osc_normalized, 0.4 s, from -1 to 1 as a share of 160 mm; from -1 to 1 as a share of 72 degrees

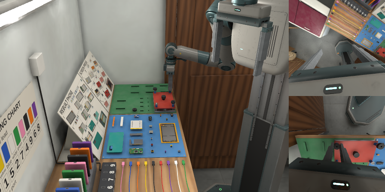R 38 -596 69, 0 1 -100, 71 70 1, 25. L 500 153 562, 0 0 -100, 0 -100 0, 128. Base. Camera 1152 577 843, -54 -70 -46, -79 62 -2

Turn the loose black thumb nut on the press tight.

[0.000, 0.003, 0.001, 0.002, 0.004, -0.618, 0.67, 0.000, 0.002, 0.000, 0.000, 0.000, 0.000, -1.00, 0.000, 0.000, 0.000]
